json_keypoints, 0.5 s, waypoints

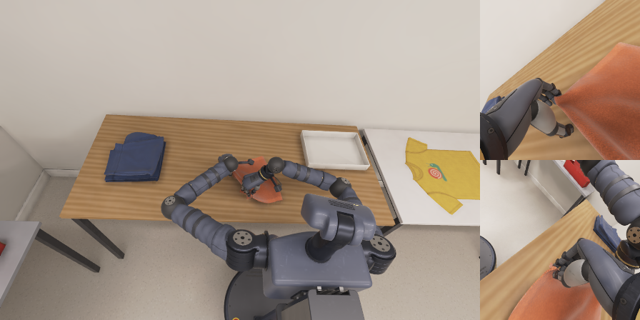R 409 170 93, 0 0 -100, -23 97 0, 1, tips 14 34 125, 22 50 126, 1 50 126, -13 47 122, -27 49 109. L 582 274 54, 2 1 -100, -99 -16 -2, 53, tips 16 -5 124, 21 -74 125, 3 -73 126, -14 -76 123, -29 -76 110. Base. Camera -177 284 1152, 60 -5 -80, 1 -100 7
{"right": {"points": [409.6, 170.0, 212.9, 411.8, 159.8, 92.9, 406.9, 180.4, 92.9], "thumb": [13.6, 34.1, 124.9], "index": [21.5, 50.1, 125.6], "middle": [1.3, 50.5, 126.4], "ring": [-12.6, 47.1, 122.0], "little": [-27.4, 49.0, 108.9]}, "left": {"points": [579.4, 273.6, 173.6, 545.5, 268.3, 52.9, 617.8, 280.4, 54.4], "thumb": [15.9, -4.9, 124.3], "index": [21.4, -73.5, 125.3], "middle": [2.7, -72.9, 125.6], "ring": [-14.3, -76.2, 122.6], "little": [-28.5, -75.6, 110.1]}, "base": [0.0, 0.0, 0.000]}

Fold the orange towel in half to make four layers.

{"right": {"points": [409.5, 170.1, 213.0, 411.7, 160.4, 93.0, 407.1, 179.9, 93.0], "thumb": [20.3, 76.0, 103.0], "index": [17.9, 26.2, 113.5], "middle": [4.9, 38.8, 119.6], "ring": [-12.5, 47.5, 121.8], "little": [-27.1, 49.3, 108.7]}, "left": {"points": [582.2, 275.7, 177.4, 540.3, 269.0, 56.6, 628.7, 283.8, 58.4], "thumb": [15.5, -8.2, 124.4], "index": [20.1, -88.2, 124.1], "middle": [5.9, -95.4, 123.8], "ring": [-12.2, -85.7, 121.3], "little": [-27.4, -88.0, 109.4]}}
